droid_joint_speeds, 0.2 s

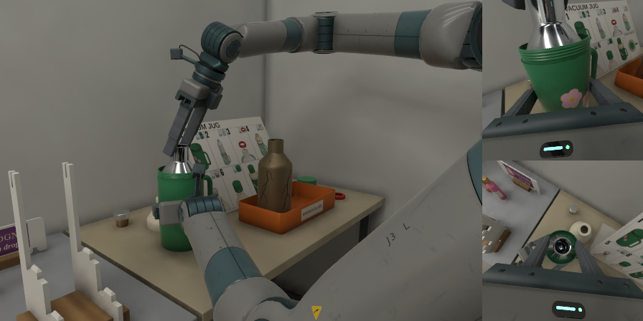R joints 102 45 -105 108 71 -70 68, 698 -241 241, 44 0 -90, -1 -100 0, 64. L joints 35 -2 -52 76 -152 23 -2, 705 -258 91, 59 -77 -24, -80 -61 0, 109. Torso joints 731. Camera 295 502 387, 31 -93 -21, -95 -31 0

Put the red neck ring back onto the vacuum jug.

[0.12, 0.09, 0.08, -0.02, 0.11, -0.13, 0.02, 0.50, 0.00, 0.00, 0.00, 0.00, 0.00, 0.00, 0.00, 0.23, 0.000]
